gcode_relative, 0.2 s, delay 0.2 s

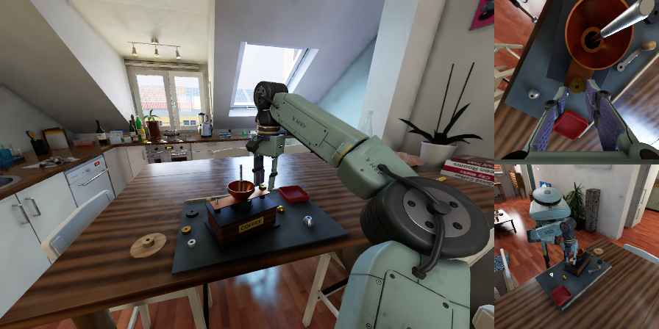R 717 71 135, 3 3 -100, 46 89 4, 33. Base. Head 13 19. Camera 247 21 352, 92 21 -33, 22 -97 0

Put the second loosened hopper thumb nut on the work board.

G91 G1 X-5.1 Y-1.1 Z-0.9 A0.6 B0.7 C-23.4 S32.8
